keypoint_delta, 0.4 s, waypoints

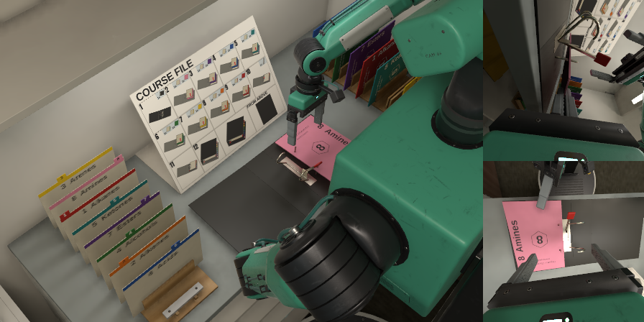R 163 1105 946, 0 97 -25, -63 -19 -75, 110. L 269 1200 888, -33 8 94, -6 -100 7, 2. Base. Camera 2086, 0 79 61, 100 0 0

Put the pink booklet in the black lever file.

R500500500 L500512499499486502501516500 B500500500
